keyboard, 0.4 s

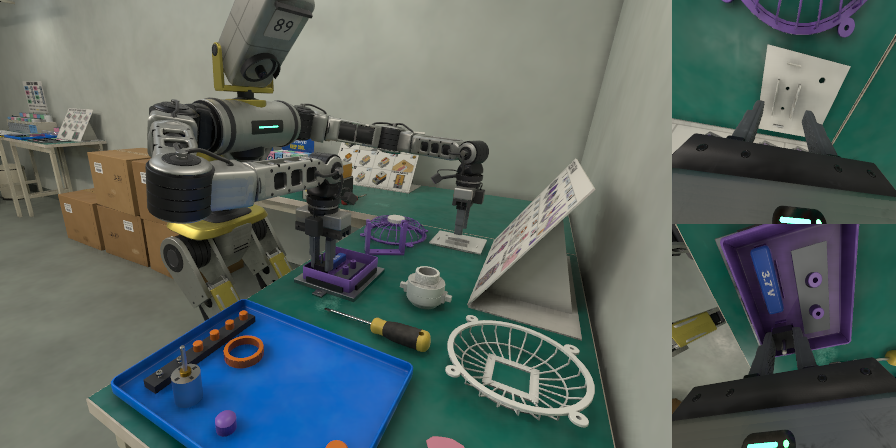R -20 330 688, 0 100 0, 86 0 -51, 25. L 364 317 920, 0 100 0, 50 0 86, 54. Base. Camera 375, 1 33 94, 100 -3 0

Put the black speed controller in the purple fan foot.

R> f4 x25
